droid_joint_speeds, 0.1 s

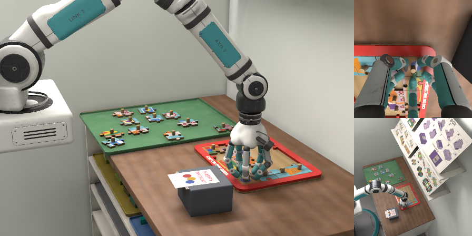R joints 12 49 92 0 40 -139, 628 -119 794, 0 0 -100, -61 80 0, 41, tips 0 -28 147, 27 -9 146, 17 23 147, -17 23 147, -27 -9 147. Torso joints 662. Base. Camera -10 -1254 1423, 33 88 -34, 93 -36 0

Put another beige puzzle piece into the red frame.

[0.00, -0.10, 0.02, 0.00, 0.08, 0.00, 0.74, 0.000, 0.000, 0.000, 0.000, 0.000, 0.000, 0.000, 0.000, 0.000, 0.000, 0.000, 0.000, 0.000, 0.000, 0.000, 0.000, 0.000, 0.000, 0.00]
